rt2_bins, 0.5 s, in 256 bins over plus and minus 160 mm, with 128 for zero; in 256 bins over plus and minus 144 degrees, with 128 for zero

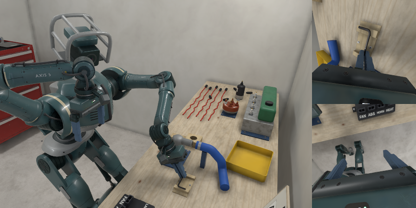R 270 -265 1060, 0 0 -100, 0 -100 0, 110. L 549 -69 810, 53 2 -85, -85 2 -53, 4. Base. Camera 735 -789 1480, -36 83 -43, 91 41 3

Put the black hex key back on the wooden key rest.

0 128 128 128 128 128 128 0 128 128 125 128 128 128 254 128 128 128
